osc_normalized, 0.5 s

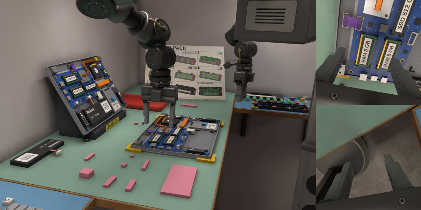R 267 -323 898, 0 0 -100, 5 -100 0, 50. L 362 174 897, 0 0 -100, -95 -31 0, 72. Base. Camera -176 976 1222, 54 -80 -27, -82 -57 3

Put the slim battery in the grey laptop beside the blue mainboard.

[0.000, 0.000, 0.000, 0.000, 0.000, 0.000, 0.09, 0.122, 0.580, 0.001, 0.000, 0.000, 0.000, -0.32, 0.000, 0.000, 0.000]
